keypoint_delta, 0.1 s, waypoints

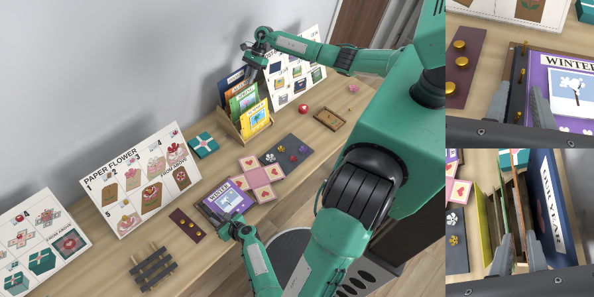R 132 1038 1141, -29 86 -42, -67 14 73, 18. L -7 1238 558, -57 53 62, 74 -1 68, 29. Base. Camera 2068, 1 81 59, 100 -1 0

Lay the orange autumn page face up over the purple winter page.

R502499499500500498501500498 L500500500498499500499499499 B500500500
